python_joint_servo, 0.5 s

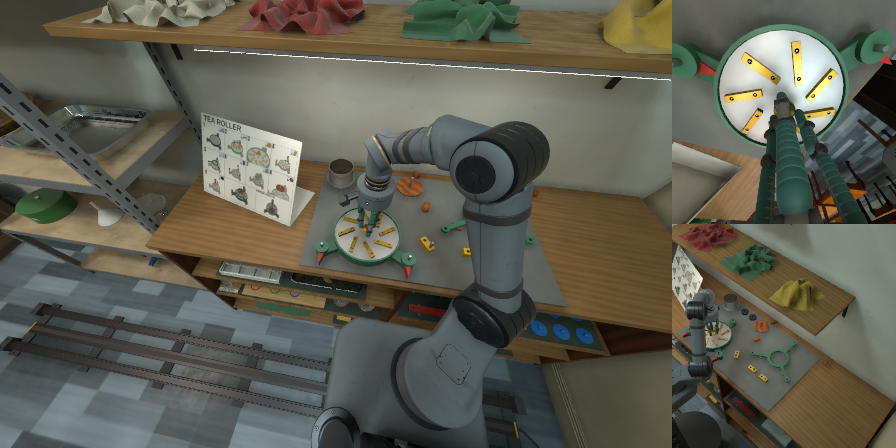R joints 35 -79 24 101 -17 64 46, 451 157 74, 0 0 -100, -34 -94 0, 33. Torso joints 690. Base. Camera 12 182 675, 58 11 -81, 18 -98 0
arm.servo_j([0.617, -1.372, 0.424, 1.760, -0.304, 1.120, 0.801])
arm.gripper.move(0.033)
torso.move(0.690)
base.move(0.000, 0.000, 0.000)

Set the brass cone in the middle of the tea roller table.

arm.servo_j([0.624, -1.378, 0.438, 1.771, -0.295, 1.089, 0.809])
arm.gripper.move(0.023)
